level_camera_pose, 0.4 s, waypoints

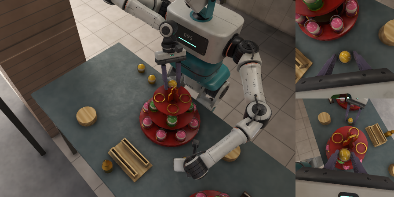R 117 842 699, 11 90 -43, -97 0 -24, 49. L 171 1025 405, 0 90 43, 100 1 -2, 70. Base. Camera 1832, 0 80 60, 100 0 0
R529710425511590457403500476049 L543756351500590543600501498070 B500500500

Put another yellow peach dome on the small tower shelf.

R529711425510590458403500476064 L543756351501590544600500498046 B499500500
